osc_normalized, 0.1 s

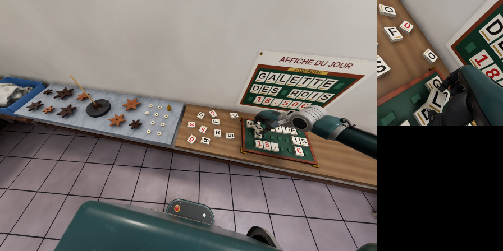R 538 -261 938, -1 0 -100, 90 44 -1, 23, tips 16 21 124, 16 73 125, 6 45 64, -10 43 58, -22 42 52. Base. Camera 123 10 1465, 55 12 -82, 21 -98 0

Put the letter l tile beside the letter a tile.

[0.064, -0.070, -0.015, -0.002, -0.006, -0.183, 0.83, 0.000, -0.011, 0.003, 0.000, 0.000, 0.000, 0.000, 0.000, 0.000, 0.000, 0.000, 0.000, -0.005, 0.002, -0.007, 0.000, 0.000, 0.000]
